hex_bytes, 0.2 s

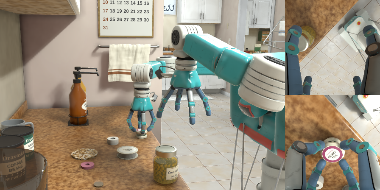R -1 360 1107, 0 100 0, 16 0 -99, 40, tips 0 -27 123, 27 0 123, 0 27 123, -27 0 123. L 122 226 841, 0 100 0, -16 0 99, 126, tips 0 73 123, 73 0 123, 0 -73 123, -73 0 123. Camera 395, 0 20 98, 100 -1 0

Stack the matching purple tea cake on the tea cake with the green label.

8027F5843800800800CC6800800800800800800800800800800800800800800800800800800000800800800800800800800800800800800800
